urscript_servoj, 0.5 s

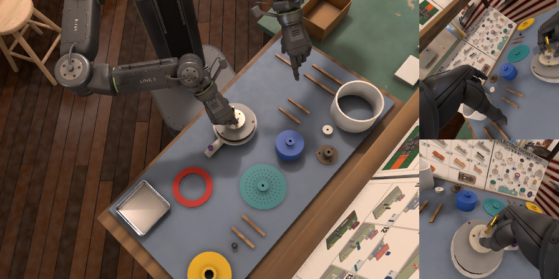R joints 78 34 -87 104 45 -64 90, 568 -33 948, 3 34 -94, 100 -8 0, 11, tips 13 22 104, 13 53 105, 6 38 53, -8 36 47, -18 35 43. L joints 93 54 -88 118 57 -68 59, 543 159 1040, 11 -2 -99, -98 19 -12, 61, tips 13 11 103, 13 -89 104, 5 -37 63, -8 -33 55, -18 -32 50. Torso joints 715. Base. Camera 983 -206 1904, -37 8 -92, 45 89 -11
servoj([1.3644, 0.6013, -1.5139, 1.8224, 0.7875, -1.1190, 1.5673]) # right
rq_move(221) # right
set_thumb([0.013, 0.022, 0.104]) # right
set_index([0.013, 0.053, 0.105]) # right
set_middle([0.006, 0.038, 0.053]) # right
set_ring([-0.008, 0.036, 0.047]) # right
set_little([-0.018, 0.035, 0.043]) # right
servoj([1.6238, 0.9426, -1.5306, 2.0547, 0.9998, -1.1877, 1.0356]) # left
rq_move(63) # left
set_thumb([0.013, 0.011, 0.103]) # left
set_index([0.013, -0.089, 0.104]) # left
set_middle([0.005, -0.037, 0.063]) # left
set_ring([-0.008, -0.033, 0.055]) # left
set_little([-0.018, -0.032, 0.050]) # left
set_torso([0.715])
set_base([0.000, 0.000, 0.0000])

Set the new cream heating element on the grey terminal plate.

servoj([1.3638, 0.6010, -1.5141, 1.8206, 0.7878, -1.1176, 1.5662]) # right
rq_move(210) # right
set_thumb([0.013, 0.019, 0.104]) # right
set_index([0.013, 0.056, 0.105]) # right
set_ring([-0.008, 0.035, 0.047]) # right
set_little([-0.018, 0.035, 0.042]) # right
servoj([1.5641, 0.8231, -1.5320, 1.8551, 1.0207, -1.0999, 0.9932]) # left
rq_move(149) # left
set_thumb([0.013, -0.008, 0.104]) # left
set_index([0.013, -0.071, 0.105]) # left
set_little([-0.018, -0.033, 0.049]) # left
